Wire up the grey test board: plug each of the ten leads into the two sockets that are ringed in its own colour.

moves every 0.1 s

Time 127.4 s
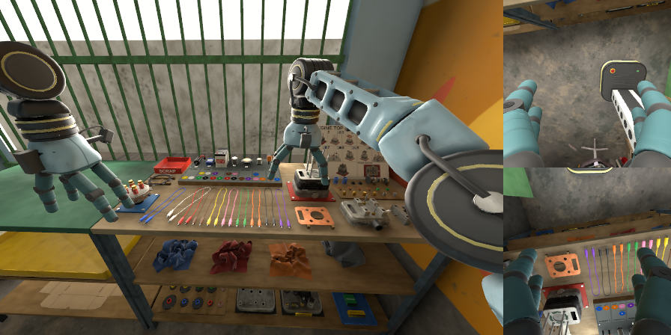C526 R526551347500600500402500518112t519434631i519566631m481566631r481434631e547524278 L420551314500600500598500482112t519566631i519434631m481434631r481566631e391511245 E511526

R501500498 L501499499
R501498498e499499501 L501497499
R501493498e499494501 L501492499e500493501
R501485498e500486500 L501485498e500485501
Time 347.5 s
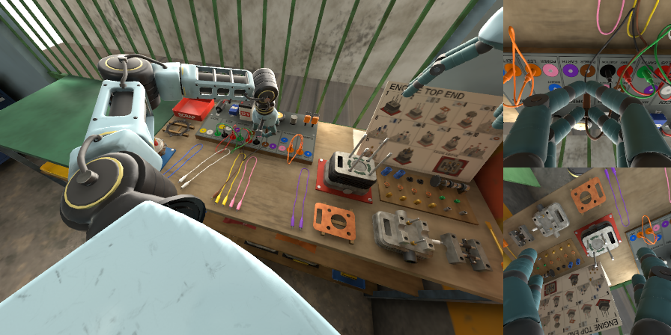C554 R585541318500600500426500567112t519434631i519566631m481566631r481434631e567514248 L510613377509595529404500529000t519505631i519492630m481490631r481509631e433546339 E543554

L489530494
L489531495502500498500
L492527495
L495522497
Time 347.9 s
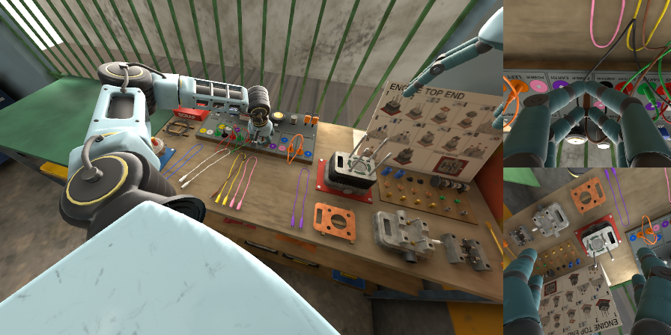C554 R585541318500600500426500567112t519434631i519566631m481566631r481434631e567514248 L507623376511595531404501529000t519505631i519492630m481490631r481509631e431549338 E543554

L498516498
L500511499
L501507498
L500504498
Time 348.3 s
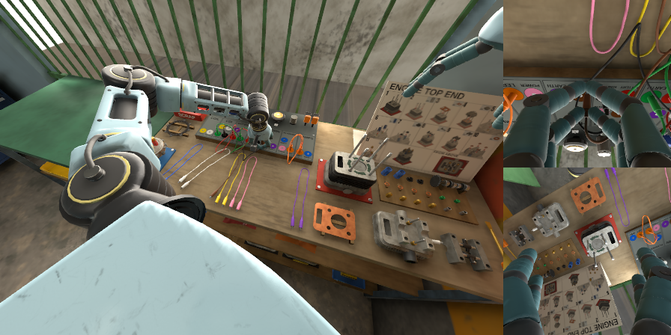C554 R585541318500600500426500567112t519434631i519566631m481566631r481434631e567514248 L507627376511595531404501529000t519505631i519492630m481490631r481509631e431550338 E543554

hold
hold
hold
hold
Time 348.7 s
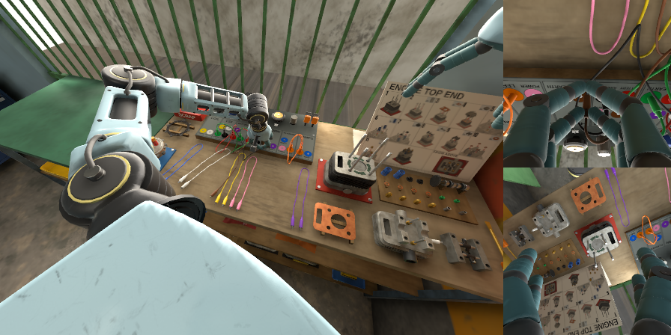C554 R585541318500600500426500567112t519434631i519566631m481566631r481434631e567514249 L507628376511594531404502529000t519505631i519492630m481490631r481509631e431551338 E543554

L501500499
L502499498
L507498496
L513499493e513496506
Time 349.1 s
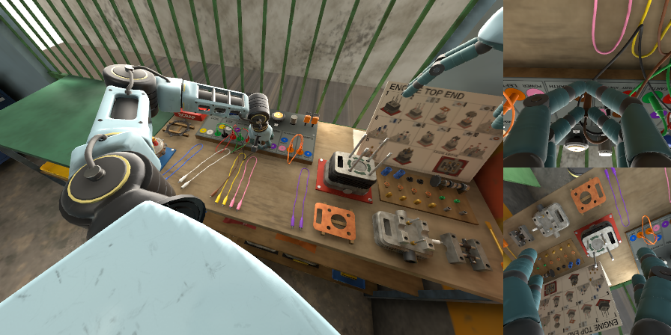C554 R585541318500600500426500567112t519434631i519566631m481566631r481434631e567514249 L507627376511594531404501529000t519505631i519492630m481490631r481509631e432551338 E543554

L519499490
L523499488t500496498i500506498m500508497r500493497
L525499488i500507498r500492497
L524499489t500496498
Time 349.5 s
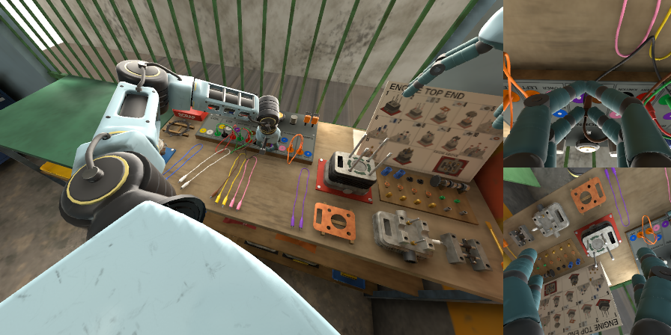C554 R585541318500600500426500567112t519434631i519566631m481566631r481434631e567514248 L515627372511595531404501529000t519504631i519492630m481490631r481508631e438550340 E543554

L515497492t500496498
L503492497
L490478506t500495498i500507497
L482463514499500502500
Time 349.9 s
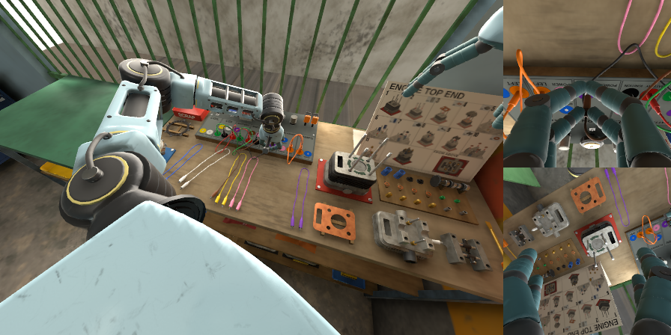C554 R585541318500600500426500567112t519434631i519566631m481566631r481434631e567514248 L517625371511595531404501529000t519504631i519492631m481490631r481508631e439549340 E543554

L480457517
L483461515498500502500
L489475509
hold
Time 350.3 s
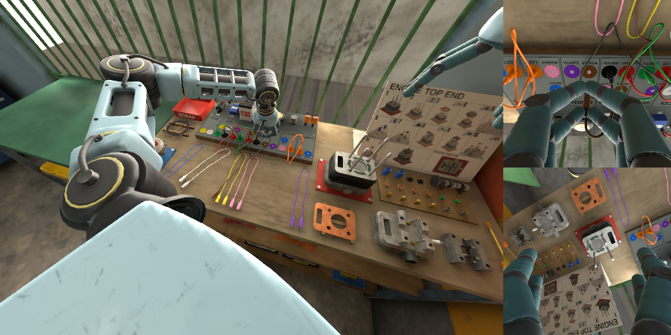C554 R585541318500600500426500567112t519434631i519566631m481566631r481434631e567514248 L511612377509595529404500529000t519504631i519492631m481490631r481508631e434546339 E543554

Lt500498499i500504498m500506497r500495498
hold
hold
Lm500505498
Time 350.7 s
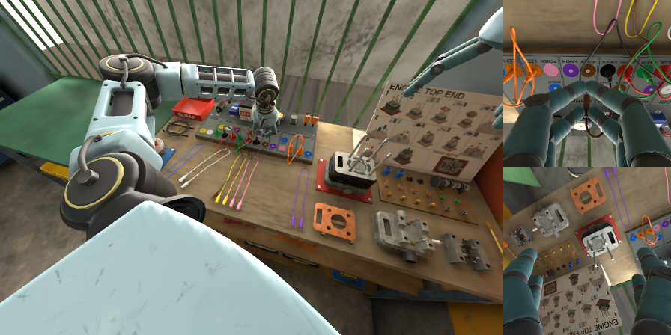C554 R585541318500600500426500567112t519434631i519566631m481566631r481434631e567514248 L511612377509595529404500529000t519505631i519492630m481490631r481508631e433546339 E543554

hold
L501498499i500504499
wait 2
Li500504498
Lt500498499
Li500503498
hold
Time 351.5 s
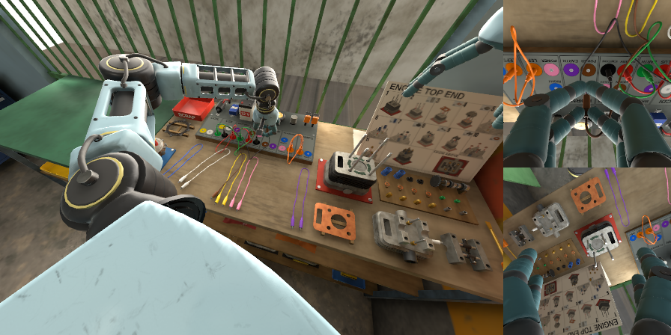C554 R585541318500600500426500567112t519434631i519566631m481566631r481434631e567514248 L511611377509595529404500529000t519505631i519492630m481490631r481508631e434546339 E543554

L498510498
L496531497501500499500
L496543497e505509501
L497540498
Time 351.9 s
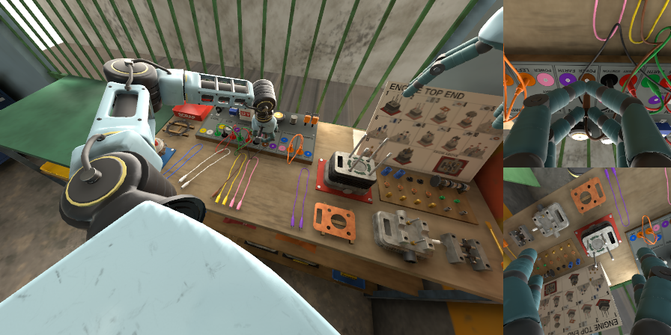C554 R585541318500600500426500567112t519434631i519566631m481566631r481434631e567514248 L510619377509595529404500529000t519505631i519492630m481490631r481508631e434548339 E543554

L499528500
L500518501
L501511499498500500500
L502507498495500501500
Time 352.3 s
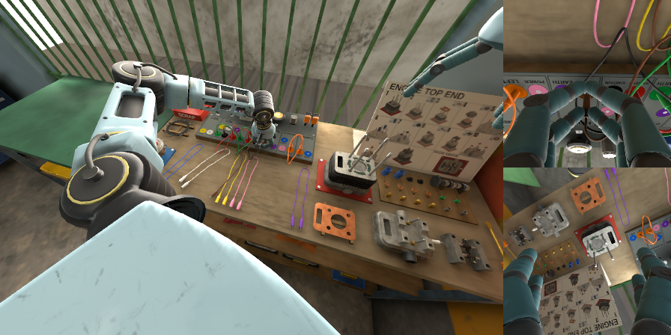C554 R585541318500600500426500567112t519434631i519566631m481566631r481434631e567514248 L510628377510595528404501529000t519505631i519492630m481490631r481508631e436550339 E543554

L501503498491500503500
L497503500486500505500m500506498
L497502503482500506500
L498501504480500506500
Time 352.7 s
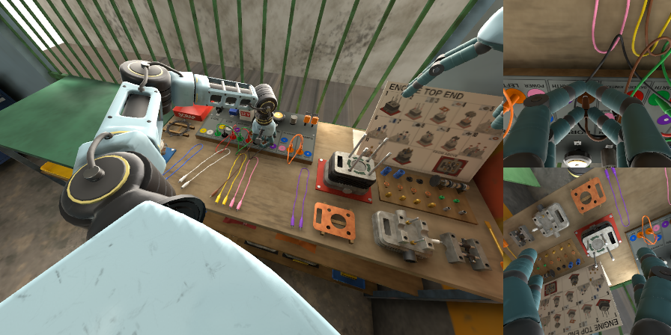C554 R585542318500600500426500567112t519434631i519566631m481566631r481434631e567514249 L510628378505599514404501529000t519505631i519492630m481490631r481508631e439550341 E543554

L501500503482500505500
Li500504499
L501501499t500496498i500507497m500508497r500492497
L500502498
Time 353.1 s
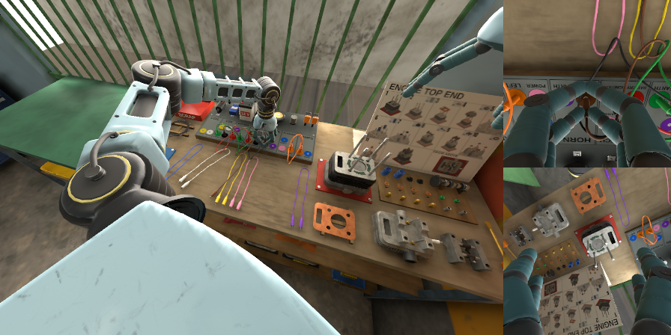C554 R585541318500600500426500567112t519434631i519566631m481566631r481434631e567514249 L510627379502600501404501529000t519505630i519492630m481490630r481508631e444550342 E543554

hold
Lt500496498
Lt500495498i500508497m500508497r500491497
L499505498501501500500
L499507498503501499500
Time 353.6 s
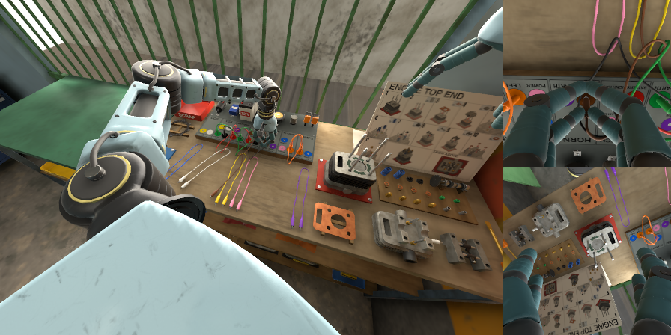C554 R585541318500600500426500567112t519434631i519566631m481566631r481434631e567514249 L510627379502600502404501529000t519504630i519492630m481490630r481508631e445550342 E543554

L499509497505500499500
L499511497504500499500
L499512498i500508497
L499513499500500500500
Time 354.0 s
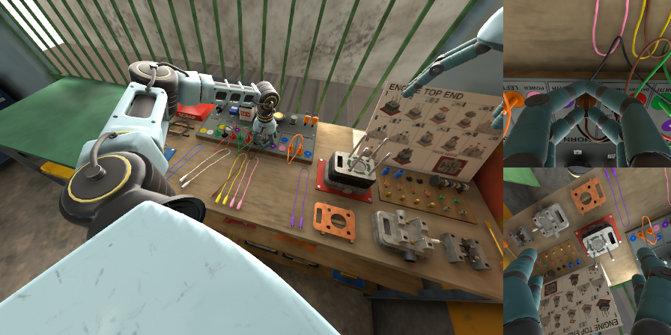C554 R585541318500600500426500567112t519434631i519566631m481566631r481434631e567514249 L510629379504600508404501529000t519504630i519493630m481490630r481508630e443551342 E543554

hold
Lr500492497
hold
hold
L500501499
